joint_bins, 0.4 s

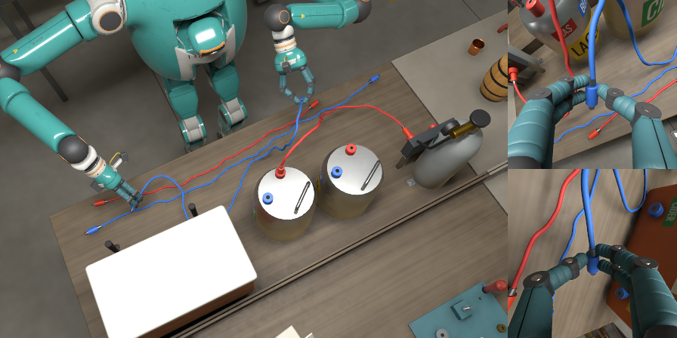R joints 16 86 -16 109 89 -49 -5, 462 -389 926, 48 31 -82, 74 37 57, 8, tips 0 -13 144, 12 11 146, -12 13 146. L joints 61 54 -39 142 41 -107 133, 438 164 1041, 71 0 -70, -40 -83 -40, 9, tips 0 14 145, 12 -11 146, -12 -14 146. Torso joints 483. Base. Camera 1000 -267 2164, -35 17 -92, 45 89 0

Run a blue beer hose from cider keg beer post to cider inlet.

131 105 129 127 144 135 72 0 128 128 128 128 128 128 128 128 128 168 76 95 90 74 106 162 0 128 128 128 128 128 128 128 128 128 128 128 128 128
